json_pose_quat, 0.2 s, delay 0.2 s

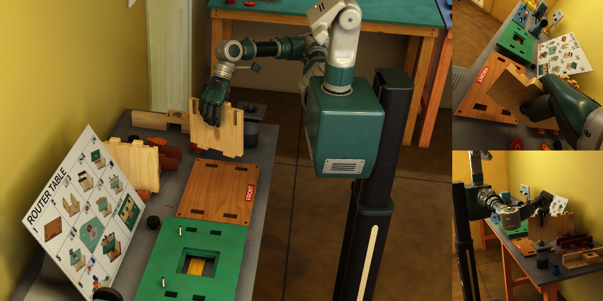R 345 -283 194, 0 -1 -100, 41 91 -1, 12, tips 16 32 124, 22 60 125, 4 59 125, -13 57 122, -27 55 109. Base. Camera 388 1389 1172, -4 -84 -55, -100 2 3
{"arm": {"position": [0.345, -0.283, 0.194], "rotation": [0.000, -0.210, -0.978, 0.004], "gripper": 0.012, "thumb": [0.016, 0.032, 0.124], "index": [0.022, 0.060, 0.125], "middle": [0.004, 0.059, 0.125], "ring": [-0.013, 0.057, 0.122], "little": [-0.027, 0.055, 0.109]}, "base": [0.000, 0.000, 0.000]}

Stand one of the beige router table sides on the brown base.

{"arm": {"position": [0.309, -0.279, 0.154], "rotation": [-0.001, -0.047, -0.999, 0.003], "gripper": 0.000, "thumb": [0.012, 0.054, 0.116], "index": [0.020, 0.048, 0.120], "middle": [0.004, 0.052, 0.122], "ring": [-0.013, 0.054, 0.121]}}
